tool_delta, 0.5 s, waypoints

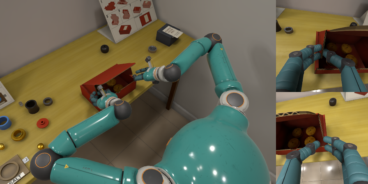R 36 758 723, -58 63 52, 72 9 69, 8, tips 0 -13 145, 12 11 146, -12 13 147. L -145 768 603, -52 50 69, 76 -11 64, 0, tips 0 7 145, 12 -7 145, -12 -8 146. Base. Camera 883, 4 78 63, 100 -5 0

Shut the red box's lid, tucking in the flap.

R521560476491473521501t500499500i500502501m500500500 L500500500500500500501t500487494i500509496m500512495 B500500500
